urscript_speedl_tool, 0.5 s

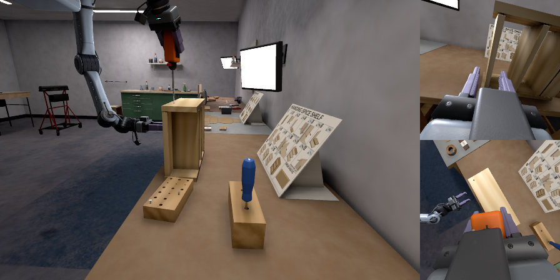R -129 -103 783, 22 82 52, 92 0 -39, 46. L -229 229 1007, 100 1 -6, -6 0 -100, 45. Base. Camera 1227, 1 28 96, 100 -2 0

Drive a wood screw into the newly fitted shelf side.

speedl(in_tool([-0.008, -0.002, 0.016, 0.00, -0.01, -0.02]), a=5) # right
rq_move(157) # right
speedl(in_tool([0.000, 0.000, 0.000, 0.00, 0.00, 0.00]), a=5) # left
rq_move(133) # left
set_base([0.000, 0.000, 0.000])
